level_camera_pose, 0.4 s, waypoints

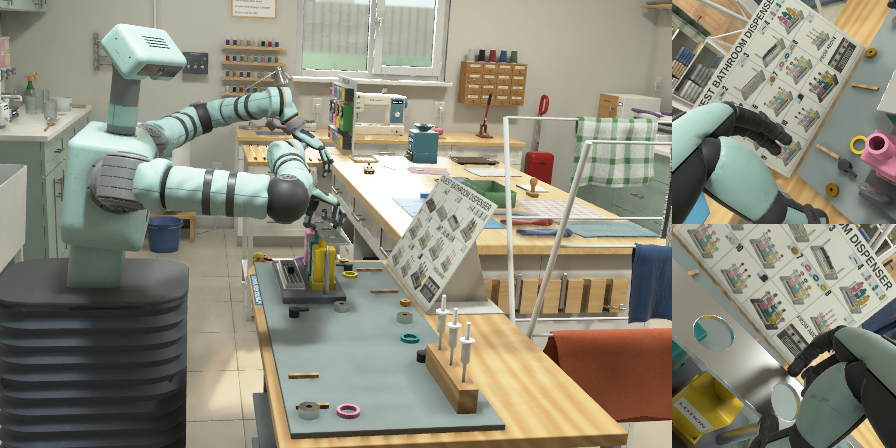R -7 451 1773, 1 100 0, 97 -1 24, 25, tips 14 14 91, 13 66 91, 5 38 53. L -49 357 2016, 0 100 0, -98 0 18, 61, tips 13 -3 105, 20 -76 106, 6 -76 105. Base. Camera 631, 1 24 97, 100 -5 0
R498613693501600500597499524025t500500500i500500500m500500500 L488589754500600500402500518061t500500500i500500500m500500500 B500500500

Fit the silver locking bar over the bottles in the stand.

R496613716502600501598498519010t500512497i502489497 L488589754500600500402500517061i500499500
